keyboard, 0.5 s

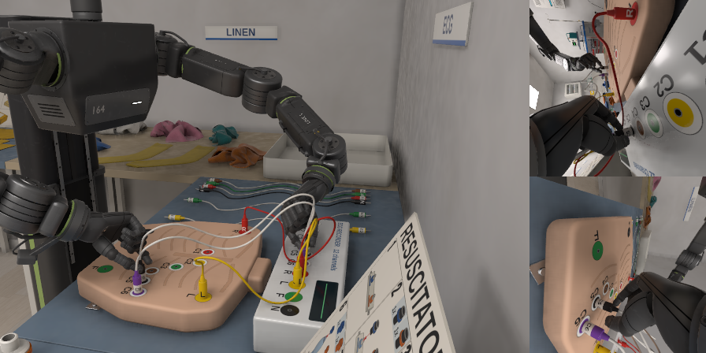R -203 357 650, 74 64 -20, 22 5 97, 9, tips 13 24 104, 13 55 106, 5 36 59, -8 34 52, -18 33 47. L 76 350 715, 21 65 -73, 95 3 30, 3, tips 14 -29 104, 13 -52 106, 6 -38 53, -8 -36 47, -18 -35 43. Base. Camera 431, 0 30 95, 100 0 0

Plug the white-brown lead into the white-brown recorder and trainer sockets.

R> a15 r21 w6 j1 z11 index -1 0 0 middle 0 0 1 ring 0 0 1 little 0 0 1 L> a9 r44 w32 i3 e5 l4 z17 thumb -1 12 0 index 0 -11 -1 middle 0 1 6 ring 0 2 4 little 0 2 3
